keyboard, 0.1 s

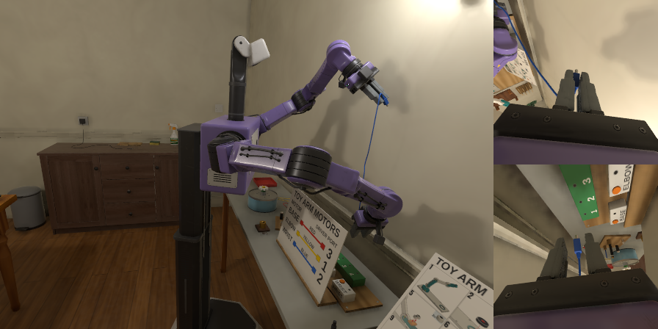R 432 479 840, 0 84 55, -100 5 -8, 30. L 449 11 904, 69 65 -33, 72 -66 21, 11. Base. Camera 1442, 2 28 96, 100 -6 0

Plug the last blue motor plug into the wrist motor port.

R> f1 w2 L> x11
